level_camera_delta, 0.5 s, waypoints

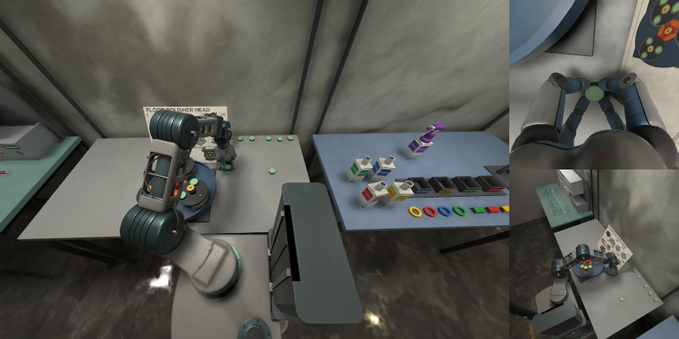R -149 726 591, -1 100 0, 62 0 78, 30, tips 0 -23 157, 24 0 157, 0 26 157, -25 0 157. Base. Head -90 52. Camera 744, 0 79 62, 100 0 0

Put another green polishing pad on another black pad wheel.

R490450500500483500485t500514494i478500489m500478489r521500489 B500500500 E501500
